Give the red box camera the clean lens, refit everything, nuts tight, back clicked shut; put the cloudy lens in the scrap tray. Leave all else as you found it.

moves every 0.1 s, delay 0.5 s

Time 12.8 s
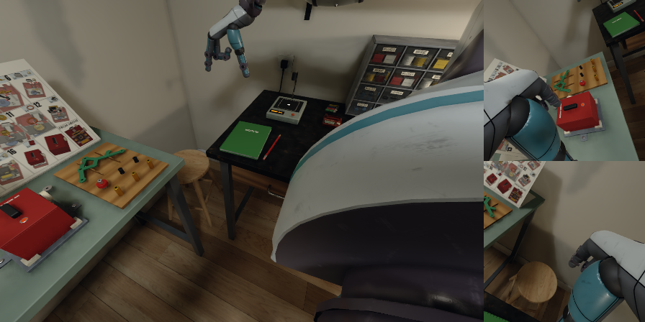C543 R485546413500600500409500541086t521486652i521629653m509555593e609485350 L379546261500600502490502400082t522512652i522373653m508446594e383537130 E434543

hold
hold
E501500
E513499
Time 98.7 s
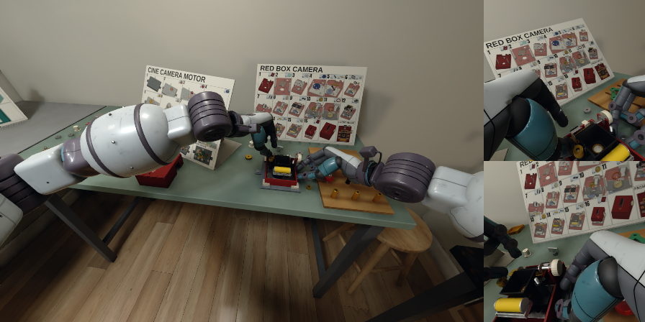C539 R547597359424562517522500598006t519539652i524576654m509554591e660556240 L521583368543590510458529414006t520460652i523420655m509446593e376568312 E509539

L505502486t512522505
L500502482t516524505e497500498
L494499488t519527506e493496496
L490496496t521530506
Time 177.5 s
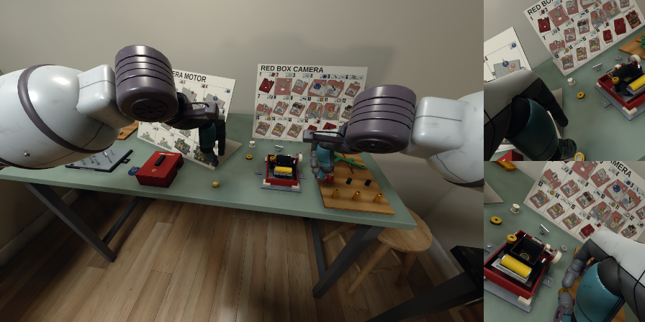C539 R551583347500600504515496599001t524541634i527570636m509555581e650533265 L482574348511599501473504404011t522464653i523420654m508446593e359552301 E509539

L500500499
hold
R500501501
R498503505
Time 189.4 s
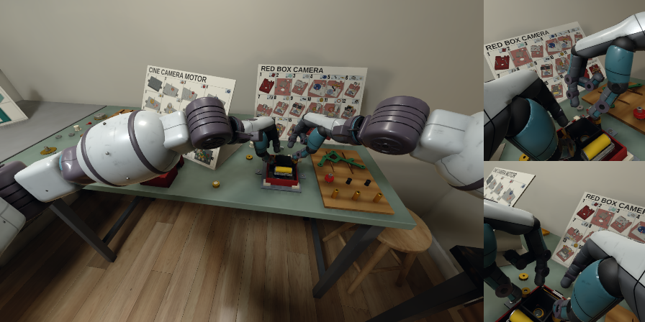C539 R539578364462590522486470594010t522537653i523580655m508555593e655545257 L523582361543590510458530414010t521463653i523419655m508446593e378572312 E509539

L498502514t496491498
L503502513t497488497
Rt495485501 L508502511t501489498
Rt495485501 L504500509t503491498
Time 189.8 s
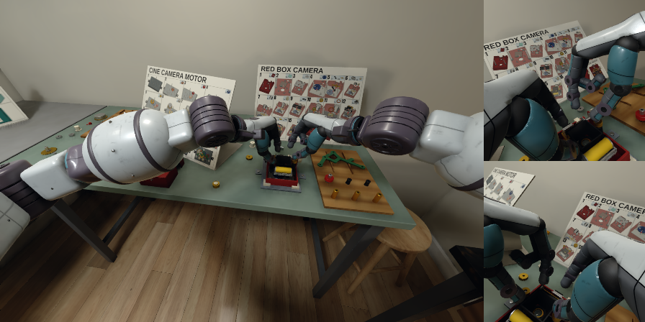C539 R539579364462590522486470594010t522537653i523580655m508555593e655545257 L523583363543590510458530414016t524469654i523419655m508446593e379572312 E509539

L495498507t504496500
Rt494485502 L487498499t502502501
L486500486t501505501e484497490
L497502478e491500494
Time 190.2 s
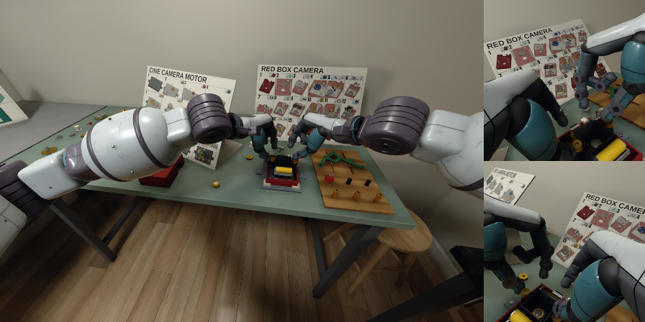C539 R540579364462590522486470594011t521536653i523580655m508555593e656545256 L522583368543590510458529414014t518467653i523419654m508446593e379572312 E509539

Rt494484502 L514503479t500503501e507505504
L521504489t500502501e516506510
L516504504e515503509
L505502511e506500504
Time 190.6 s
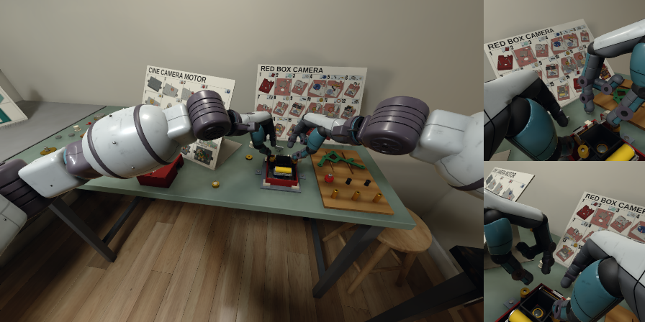C539 R539579364462590522486471595011t522536653i523580655m508555593e655545256 L520582369543590510458530414006t521459652i523419655m508446593e377571311 E509539

L495501508e497498498
L492502508t500495499e493499496
L492502510t498494498e493499496
Rt495484501 L495502512t497493498e496499498
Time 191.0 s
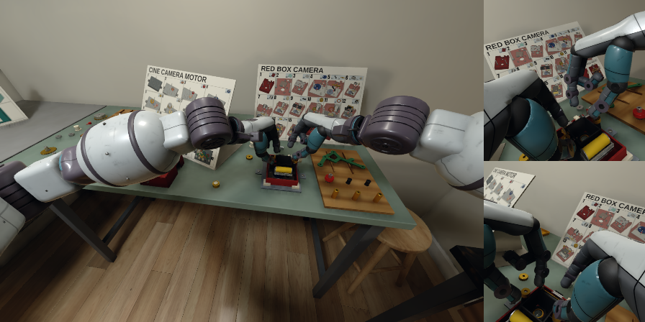C539 R539578364462590522486470594011t521536653i523580655m508555593e655545257 L523582361543590510458530414011t521464653i523419655m508446593e378572312 E509539

L499502514t497490498e500499500
L503502513t498488498e504499503
L507501511t501488498
Rt496485502 L505500508t503492499
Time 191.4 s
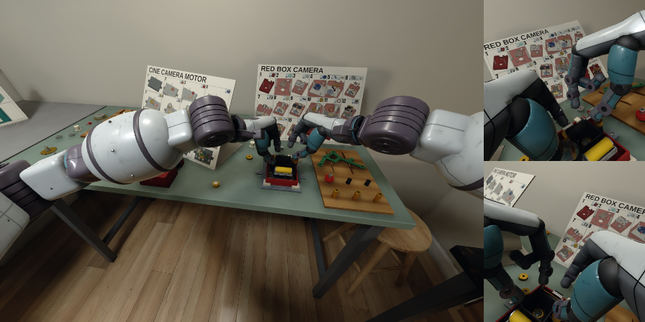C539 R539578364462590522486470594011t521536653i523580655m508555593e655545257 L523583363543590510458530414016t524469654i523419654m508446593e379572312 E509539

Rt495486502 L495498506
L487498499t502503501
L486499486t501505501
L497502479t501506501
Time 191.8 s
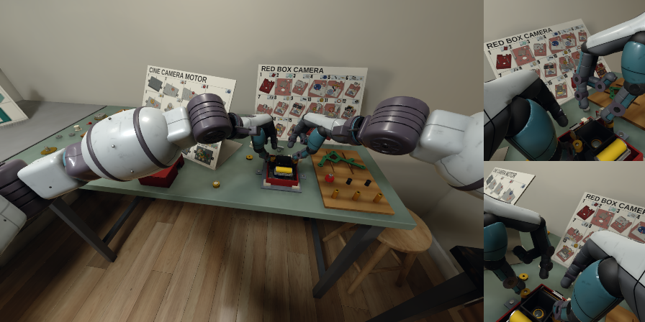C539 R539579364462590522486470594012t521535653i523580655m508555593e656545256 L522583368543590510458529414013t518466653i523419655m508446593e378571312 E509539

L514504480
L521504489e517504510
Rt495486503 L516503503e513500509
L505502510
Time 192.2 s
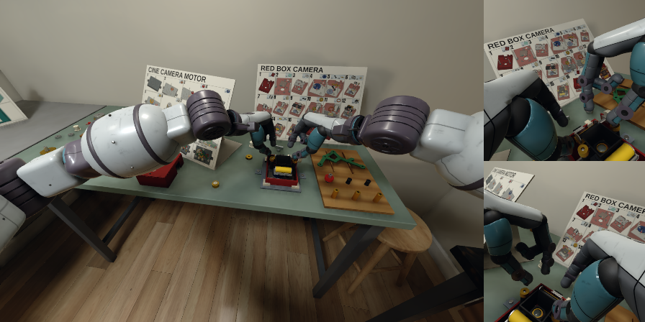C539 R539578364462590522486470594011t522536653i523580655m508555593e655545256 L520582369543590510458530414006t521459652i523419655m508446593e377570311 E509539

L495502508t500499500
Rt495486502 L492503508t499496499
L492503510t497495499
Rt495485501 L494502513t496494499
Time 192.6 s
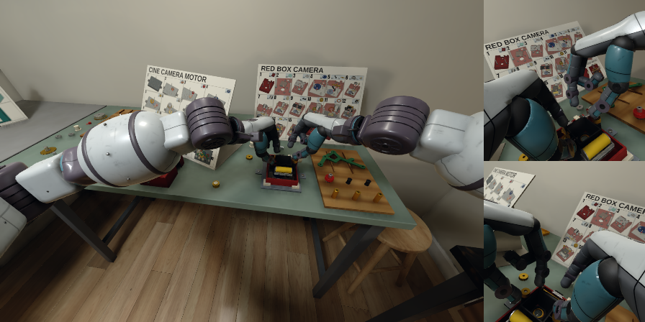C539 R539578364462590522486470594011t522536652i523580655m508555593e655545256 L523583361543590510458530414011t522464653i523419655m508446593e378572312 E509539

L498502514t496491499
L503502513t497489498
L508502511t501489498
L505500509t503492499
